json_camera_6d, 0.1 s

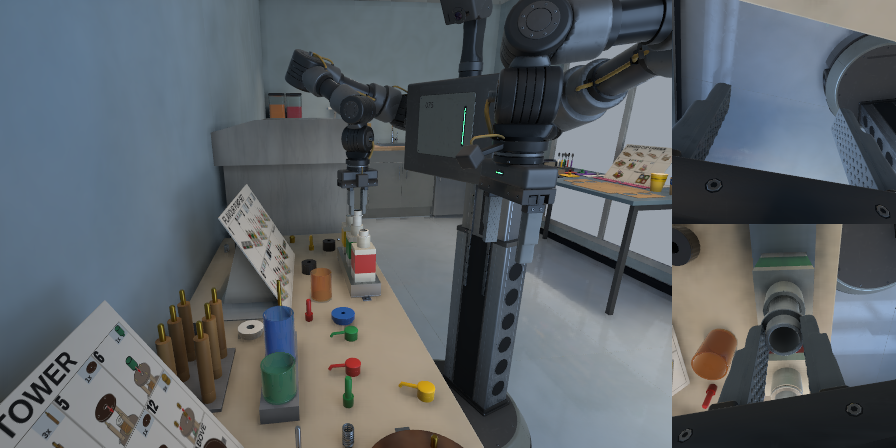R 63 -42 1081, 1 96 29, 95 -10 30, 26. L 254 29 540, 1 96 29, -13 -29 95, 78. Base. Camera 486, -1 -96 -29
{"right": {"position": [0.063, -0.042, 1.081], "rotation": [-0.315, -0.273, 0.909, 0.949, -0.097, 0.299], "gripper": 0.026}, "left": {"position": [0.254, 0.029, 0.540], "rotation": [-0.992, 0.043, -0.118, -0.125, -0.288, 0.949], "gripper": 0.078}, "base": [0.000, 0.000, 0.000]}

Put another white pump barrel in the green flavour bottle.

{"right": {"position": [0.063, -0.021, 1.088], "rotation": [-0.315, -0.273, 0.909, 0.949, -0.096, 0.300], "gripper": 0.020}, "left": {"position": [0.254, 0.029, 0.540], "rotation": [-0.992, 0.044, -0.117, -0.125, -0.288, 0.949], "gripper": 0.078}, "base": [0.000, 0.000, 0.000]}
